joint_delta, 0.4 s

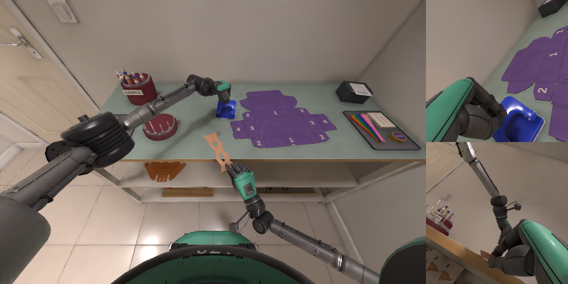R joints 2 40 -56 97 52 53 -30, 396 -60 786, 84 43 -34, 30 15 94, 0, tips 15 41 126, 16 54 126, 7 44 69, -10 40 61, -21 40 55. L joints 73 8 -70 50 63 -32 0, 701 -60 882, 23 -20 -95, -75 59 -31, 0, tips 12 -43 123, 23 -50 126, 4 -51 126, -12 -51 122, -27 -53 109. Torso joints 257. Base. Head 0 46. Camera 127 0 1303, 61 0 -79, 0 -100 0

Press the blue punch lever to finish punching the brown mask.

R460522552610553446422500t502523491i504478491m500500495r500501496l500501497 L500501500501499500501500t500499500i500498500m499501499 E500500
